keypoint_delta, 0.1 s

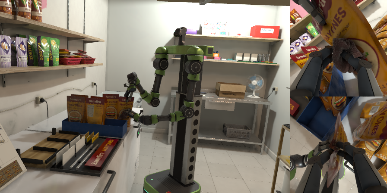R -142 387 2009, -34 91 -24, -58 0 82, 0, tips 0 -11 147, 12 3 147, -12 2 146. L -134 487 1979, -86 -32 41, 9 68 72, 0, tips 0 11 145, 12 -7 147, -12 -6 147. Base. Camera 1477, 1 17 99, 100 -6 0

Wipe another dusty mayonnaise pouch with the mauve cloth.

R500500500501500500501500500t500523488i500485492m500486494 L517504519493496480496502486t500479489i500520490m500519491 B500500500
